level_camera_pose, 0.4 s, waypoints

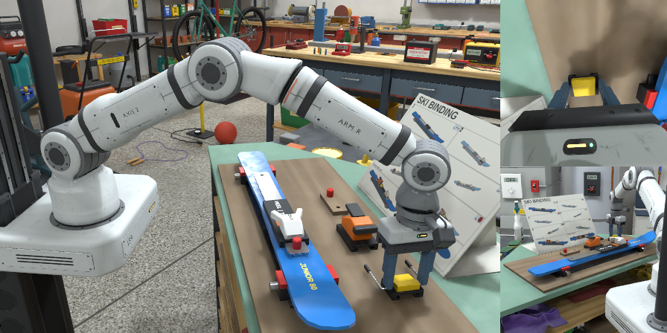R 279 487 610, 0 100 0, -99 0 -17, 57. Camera 1411, 0 40 92, 100 0 0
R570622403500600500401500483057

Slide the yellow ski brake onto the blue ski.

R570623403500600500401500483005
